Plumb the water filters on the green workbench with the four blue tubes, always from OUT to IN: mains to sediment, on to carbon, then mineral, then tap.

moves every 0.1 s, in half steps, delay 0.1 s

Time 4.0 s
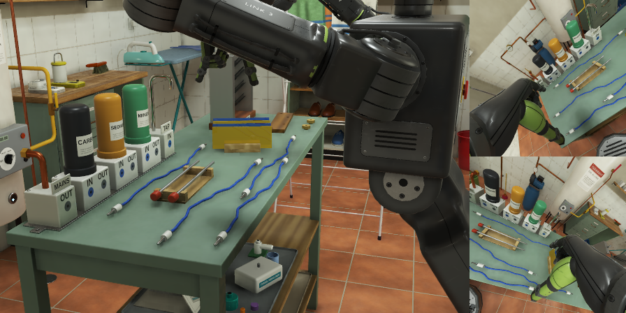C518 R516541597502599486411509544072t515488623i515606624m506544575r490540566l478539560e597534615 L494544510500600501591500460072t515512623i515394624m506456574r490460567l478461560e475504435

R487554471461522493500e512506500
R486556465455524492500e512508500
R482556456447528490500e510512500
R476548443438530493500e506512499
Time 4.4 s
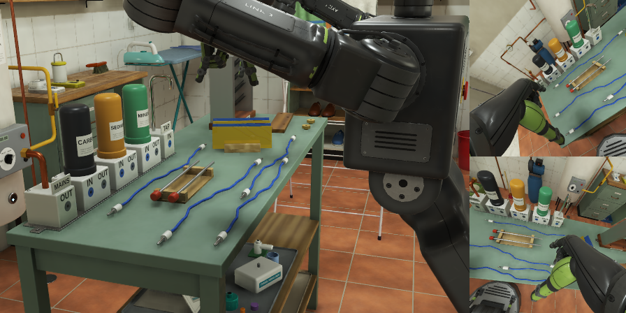C518 R513554589503589455420530553072t515488623i515606624m506544575r490540566l478539560e599536615 L494544510500600501591500460072t515512623i515394624m506456574r490460567l478461560e475504435

R470532432432532496500e506512499
R465508427429530499500e506512499
R460484428428528503500e500506500
R456464431426530505500e498502500
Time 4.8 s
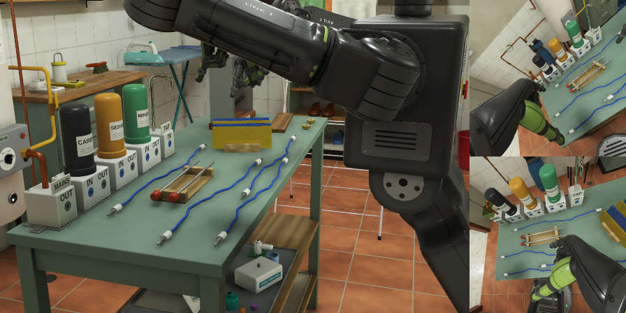C518 R505558573490555417433558546072t515488623i515606624m506544575r490540566l478539560e600539614 L494544510500600501591500460072t515512623i515394624m506456574r490460567l478461560e475504435

R452448439422534502500e500508500
R452440451419536500500e498508500
R451440469416538495500e498508500
R449444491410540490500e496504501 L502500498
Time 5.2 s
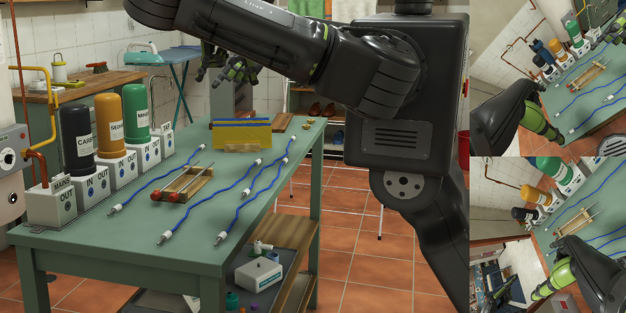C518 R493545562466500406443579521072t515488623i515606624m506544575r490540566l478539560e599540614 L494544510500600501592500460072t515512623i515394624m506456574r490460567l478461560e475503435

R447450511407544485500e496502501
R447462533406548479500e494510499
R448480552407550475500e492508499
R450504564407550473500e492500501
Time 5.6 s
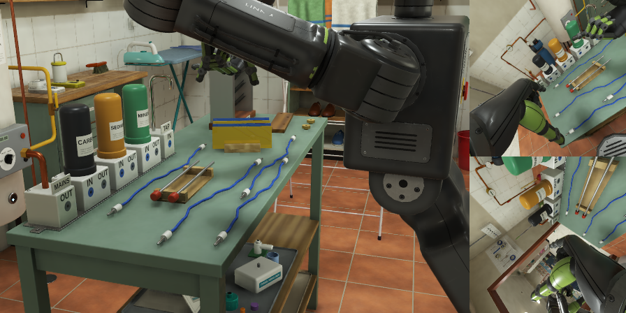C518 R480534568434450444454586478072t515488623i515606624m506544575r490540566l478539560e598541615 L494544510500600501591500460072t515512623i515394624m506456574r490460567l478461560e475504435

R455524571408552469500
R460534574406554467500
R469540570402552466500
R476546563402552468500e469488501
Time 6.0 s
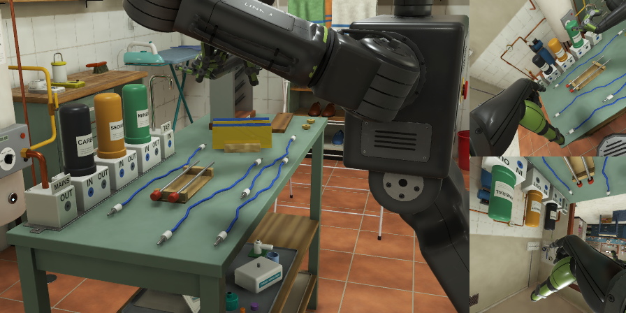C518 R469541587413453512456566440072t515488623i515606624m506544575r490540566l478539560e596541615 L494544510500600500591500460072t515512623i515394624m506456574r490460567l478461560e475504435

R485548558405554473500e469476503
R495546550411556476500e467470502
R508548544416556479500e467472500
R519546540424558484500e472470499 Le500496502
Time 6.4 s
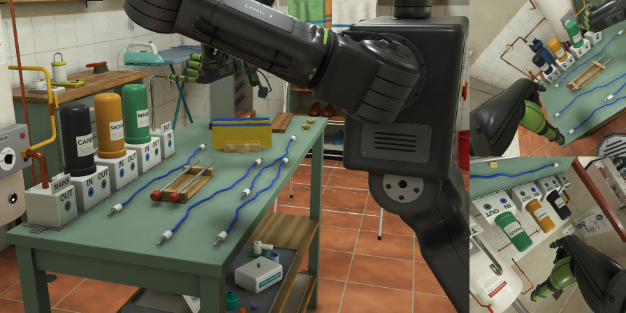C518 R467554602425499566437528428072t515488623i515606624m506544575r490540566l478539560e589537615 L494544510500600500591500460072t515512623i515394624m506456574r490460567l478461560e475504435

R528548536431560486500e474470497
R535544531439560489500e474466495
R542538526447560492500e480470496
R549532523454560494500e481470494
